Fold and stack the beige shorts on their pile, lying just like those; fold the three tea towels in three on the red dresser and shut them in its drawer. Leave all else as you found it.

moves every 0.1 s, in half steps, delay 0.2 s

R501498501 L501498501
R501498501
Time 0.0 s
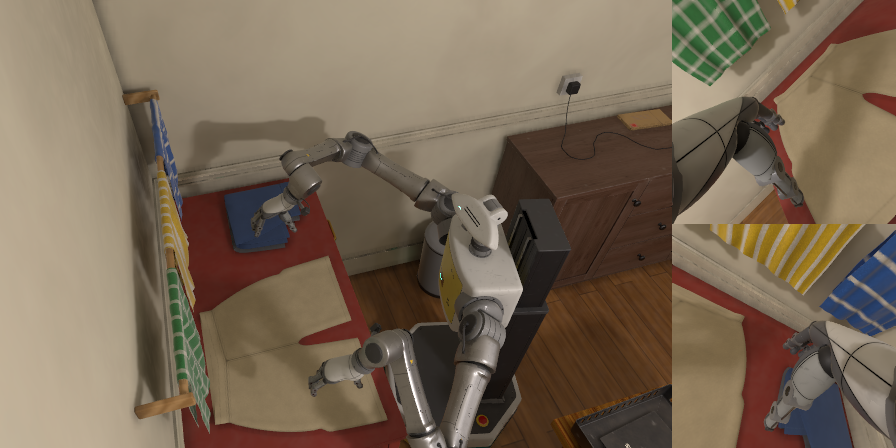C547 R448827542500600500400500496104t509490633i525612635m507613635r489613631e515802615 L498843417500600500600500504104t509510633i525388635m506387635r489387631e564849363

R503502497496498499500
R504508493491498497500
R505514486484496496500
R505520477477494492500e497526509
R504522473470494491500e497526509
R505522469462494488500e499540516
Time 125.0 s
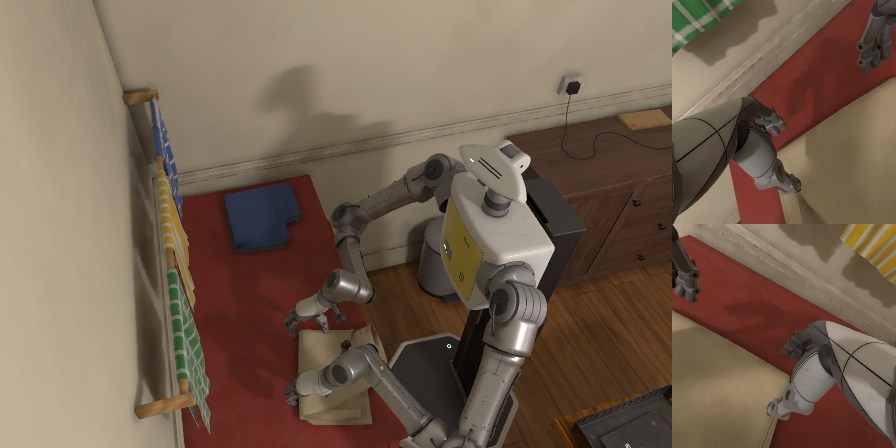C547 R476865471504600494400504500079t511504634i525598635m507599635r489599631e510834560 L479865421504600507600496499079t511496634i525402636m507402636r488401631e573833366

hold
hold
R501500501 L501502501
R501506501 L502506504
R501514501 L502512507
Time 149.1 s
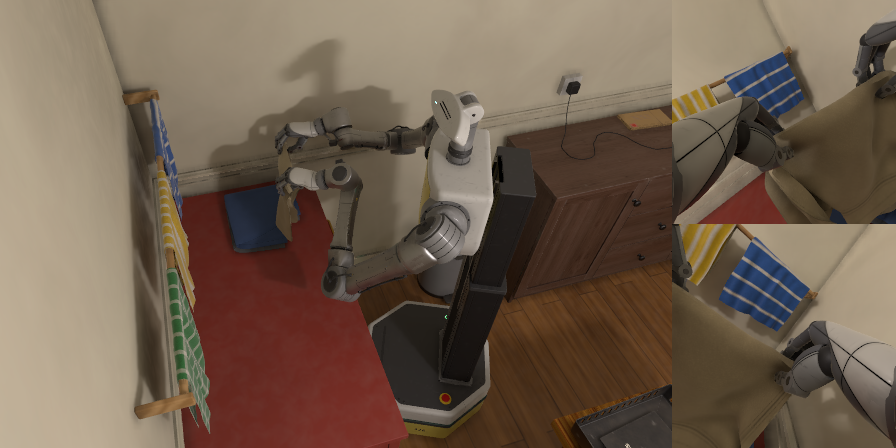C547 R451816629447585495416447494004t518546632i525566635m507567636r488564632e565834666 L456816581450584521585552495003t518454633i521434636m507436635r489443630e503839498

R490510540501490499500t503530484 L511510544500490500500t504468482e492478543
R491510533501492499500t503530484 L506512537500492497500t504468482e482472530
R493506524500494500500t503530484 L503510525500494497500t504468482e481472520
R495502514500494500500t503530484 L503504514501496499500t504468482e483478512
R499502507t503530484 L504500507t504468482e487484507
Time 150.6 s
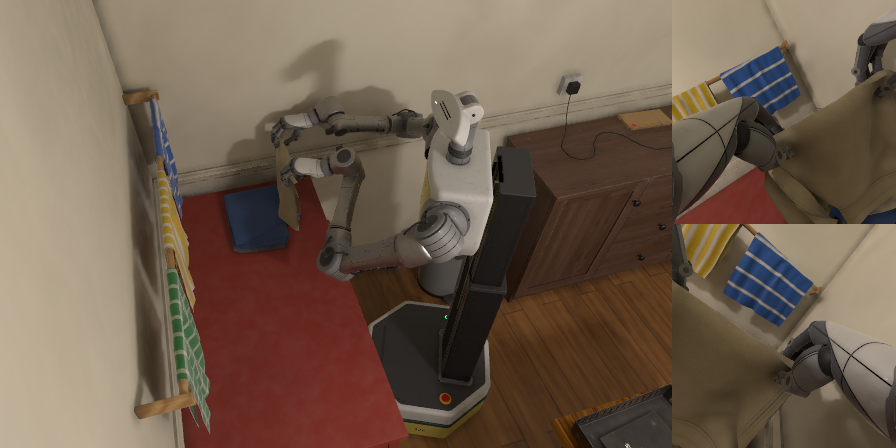C547 R447820643450586489416448482004t518546632i525566635m507567636r488563632e571823677 L458820596449585514586551505003t518454633i521434636m507436635r489443630e500831512

Rt503530484 Lt504468482
Rt503530484 Lt504468482
Rt503530484 Lt504468482
Rt503530484 Lt504468482
Rt503530484 Lt504468482
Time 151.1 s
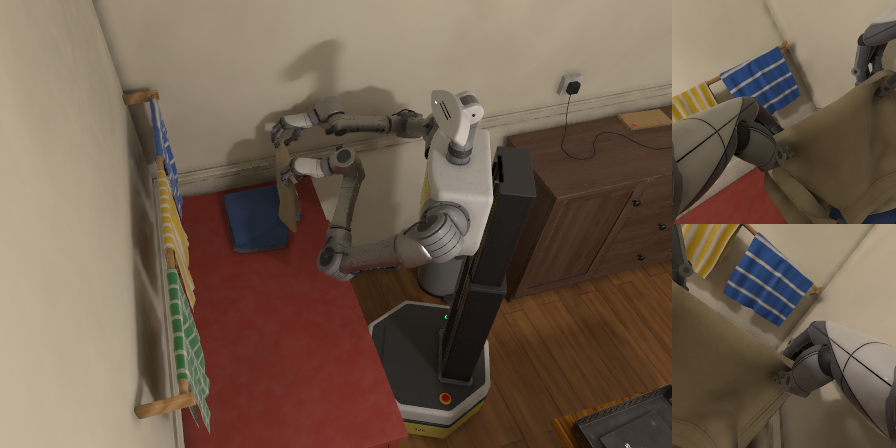C547 R447820643450586489416448482004t518546632i525566635m507567636r488563632e571823677 L458820596449585515586551505003t518454633i521434636m507436635r489443630e500831512

R501500496t503530484 L503500497t504468482
R501504496501500499500t503530484 L500504497501500499500t504468482
R498510496t503530484 L497510494t504468482
R496514496501498496500t503530484 L494514494501500496500t504468482
R491520495501498493500t503530484 L491520495500502494500t504468482
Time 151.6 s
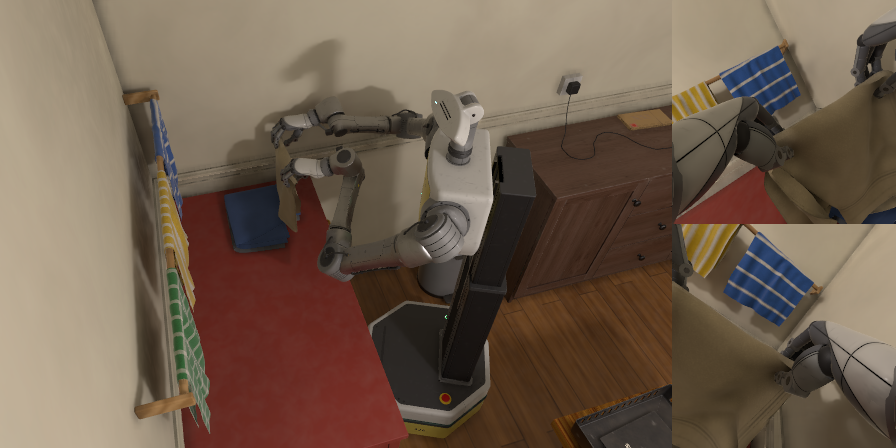C547 R447821643450586489416449482004t518546632i525565635m507567636r488563632e571823676 L458821596449585515586550505003t518454633i521434636m507436635r489443630e500831512

R489524495501500493500t503530484 L490526493500502494500t504468482
R484530493501500493500t503530484 L486530492500500492500t504468482
R483532492503500491500t503530484 L483530492501500490500t504468482
R481530490504500490500t503530484 L480530492500500489500t504468482e498502490
R481530490503500489500t503530484 L480532492500500489500t504468482e497500489
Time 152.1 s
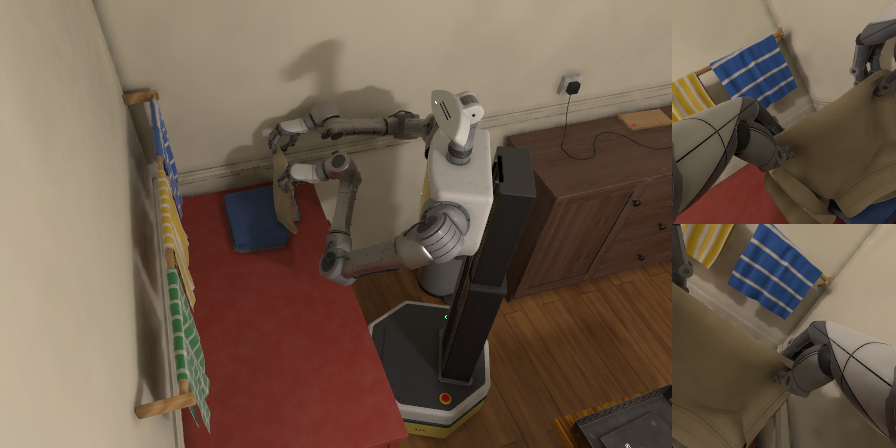C547 R444828642455589490413454481004t518546632i525565635m507567636r488563632e568824675 L455828595454588515589546504003t518454633i521434636m507436635r489443630e501834509

R477528492503500489500t503530484 L479530491500500489500t504468482
R476528491504500487500t503530484 L477530489500500489500t504468482
R474526489504500487500t503530484 L476528491500500489500t504468482
R474528489503500489500t503530484 L474528489500500489500t504468482
R474528489503500489500t503530484 L474526489500498489500t504468482
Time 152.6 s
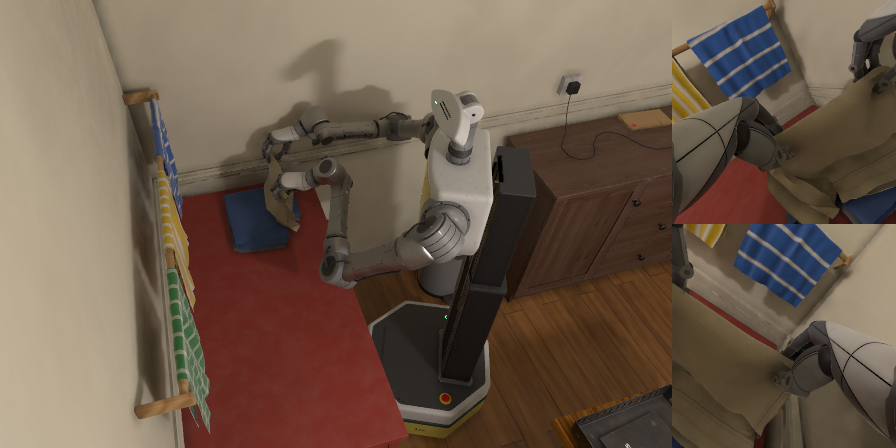C547 R438837641465593492409464480004t518545632i525565635m507567636r488563632e559823673 L449837594464592514593536504003t518454633i521434636m507436635r489443630e501835507

R474526489503500489500t503530484 L474526489498496487500t504468482
R474524489503500489500t503531484 L473524491498496487500t504468482
R474524489504500490500t503531484 L473524491500496489500t504468482
R471524489504500490500t504531483r500496499 L471524489500496489500t504468482
R470524488503500489500t504531483m499487494 L471524489498496490500t504468482
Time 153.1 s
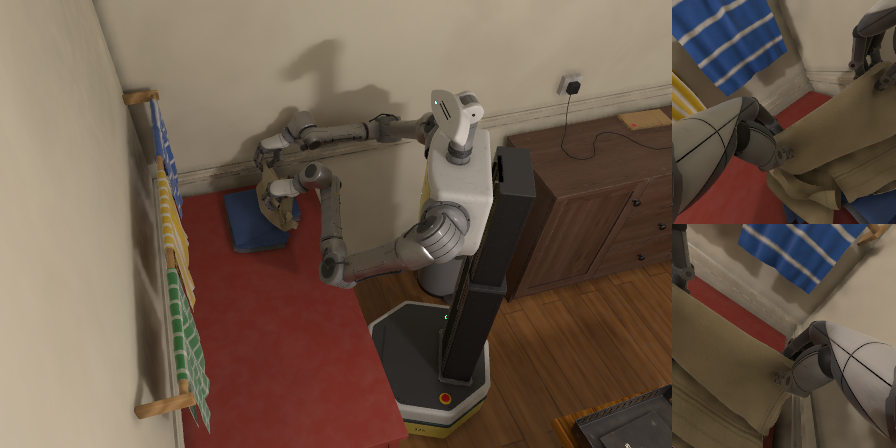C547 R430845638476597494405475480004t518545632i525565635m507566636r488563632e549822669 L442845592475596512597524506003t518454633i521434636m507436635r489443630e501834506

R471522489503500489500t504531483i497478491 L471524489498496490500t504468482e487488502
R471522489503500489500t504531483 L471524489500496489500t504468482
R470524488503500489500t504531483 L470524488500496489500t504468482i500525490
R470522488504500487500t504531483 L471524489500496486500t504468482
R471522489504500487500t504531483 L470524488500496486500t504468482
